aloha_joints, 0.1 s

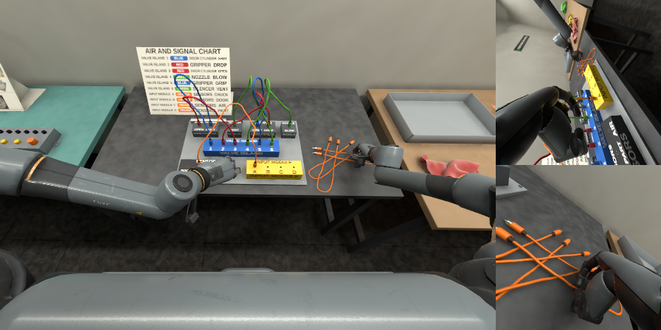R joints 40 64 -89 65 20 -14 93, 598 -474 0, 1 0 -100, 97 -26 1, 0, tips 18 36 108, 24 52 109, 6 45 64, -14 42 57. L joints 67 69 -116 130 -30 -46 60, 451 84 175, 67 16 -73, -29 96 -6, 10, tips 17 -28 107, 26 -65 109, 6 -44 75, -13 -41 67. Torso joints 773. Base. Head 0 57. Camera 119 0 715, 54 0 -84, 0 -100 0
[1.171, 1.208, -2.029, 2.265, -0.532, -0.797, 1.042, 0.10, 0.017, -0.028, 0.107, 0.026, -0.065, 0.109, 0.006, -0.044, 0.075, -0.013, -0.041, 0.067, 0.701, 1.123, -1.554, 1.142, 0.341, -0.251, 1.620, 0.00, 0.018, 0.036, 0.108, 0.024, 0.052, 0.109, 0.006, 0.045, 0.064, -0.014, 0.042, 0.057, 0.773, 0.000, 0.000, 0.000, -0.001, 0.999]

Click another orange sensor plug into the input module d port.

[1.172, 1.207, -2.028, 2.264, -0.530, -0.797, 1.041, 0.11, 0.017, -0.028, 0.108, 0.025, -0.065, 0.109, 0.006, -0.044, 0.075, -0.013, -0.041, 0.066, 0.700, 1.119, -1.555, 1.136, 0.342, -0.249, 1.620, 0.00, 0.018, 0.043, 0.105, 0.023, 0.045, 0.106, 0.006, 0.045, 0.064, -0.013, 0.043, 0.056, 0.773, 0.000, 0.000, 0.000, 0.000, 0.999]
